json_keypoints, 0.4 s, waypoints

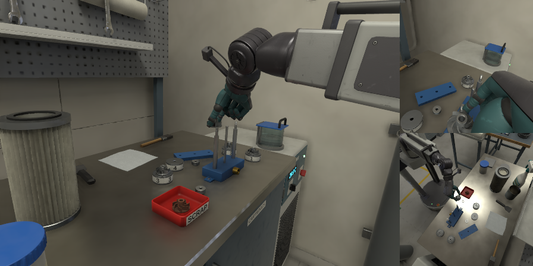R 703 -148 188, 48 12 -87, 24 -97 -1, 17, tips 16 18 122, 15 68 123, 7 33 70, -8 29 64, -17 31 57. Base. Camera 330 340 319, 64 -72 -26, -74 -67 4
{"arm": {"points": [645.8, -162.4, 292.8, 698.9, -129.4, 188.6, 707.7, -165.6, 188.4], "thumb": [15.9, 18.3, 121.9], "index": [14.8, 68.4, 122.9], "middle": [6.9, 32.6, 70.0], "ring": [-7.7, 28.6, 63.8], "little": [-17.3, 31.4, 56.5]}, "base": [0.0, 0.0, 0.000]}

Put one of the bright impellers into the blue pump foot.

{"arm": {"points": [672.5, -264.8, 288.4, 726.0, -236.0, 184.3, 732.4, -257.4, 184.1], "thumb": [16.9, 33.9, 118.8], "index": [16.9, 53.1, 120.3], "middle": [6.8, 32.5, 70.5], "ring": [-7.9, 28.7, 62.5], "little": [-16.5, 31.7, 57.1]}, "base": [-0.2, 0.0, 0.000]}
